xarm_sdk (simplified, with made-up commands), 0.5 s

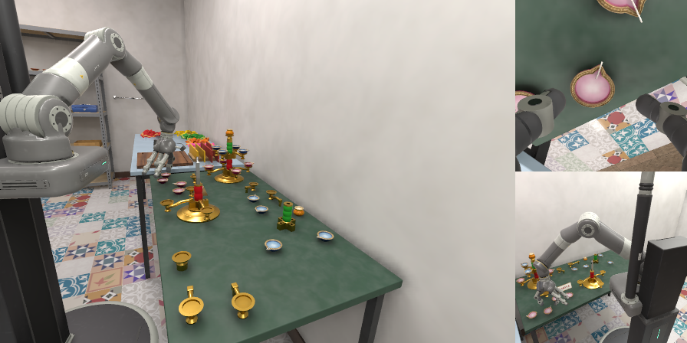R 270 550 74, -14 2 -99, -36 -93 3, 68, tips 0 -46 176, 30 124 157, 0 44 178, -30 125 157. Base. Camera 493 -761 455, 20 94 -28, 98 -19 5
arm.set_servo_cartesian([270.0, 549.9, 73.6, 178.1, 7.6, -21.4])
arm.set_gripper_position(377)
arm.move_thumb(0.0, -46.5, 175.9)
arm.move_index(30.3, 124.0, 157.3)
arm.move_middle(0.0, 44.4, 178.2)
arm.move_ring(-30.3, 124.6, 157.0)
base.move(0.0, 0.0, 0.0)

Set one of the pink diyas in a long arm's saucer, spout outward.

arm.set_servo_cartesian([263.0, 562.2, 68.8, 178.6, 7.7, -21.5])
arm.set_gripper_position(380)
arm.move_thumb(0.0, -46.9, 176.0)
arm.move_index(30.3, 123.8, 157.5)
arm.move_middle(0.0, 44.7, 178.3)
arm.move_ring(-30.3, 125.3, 156.9)
